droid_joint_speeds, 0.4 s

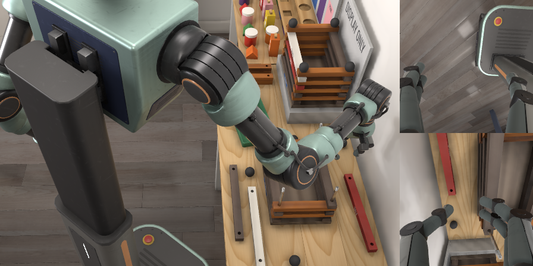R joints 15 27 78 28 -95 -136, 485 -425 960, -1 2 -100, -65 76 3, 41, tips 0 -30 145, 12 29 147, -12 29 147. L joints -41 8 68 13 -27 84, 0 300 677, 0 0 -100, 0 -100 0, 126, tips 0 75 145, 12 -74 147, -12 -74 147. Torso joints 916. Base. Camera -432 -610 2044, 50 40 -77, 63 -78 1

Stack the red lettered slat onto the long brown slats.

[-0.01, 0.17, -0.22, 0.15, 0.20, -0.17, 0.67, 0.000, 0.000, 0.000, 0.000, 0.000, 0.000, 0.000, 0.000, 0.000, 0.00, 0.00, 0.00, 0.00, 0.00, 0.00, 0.00, 0.000, 0.000, 0.000, 0.000, 0.000, 0.000, 0.000, 0.000, 0.000, 0.000, 0.000, 0.000, 0.000]
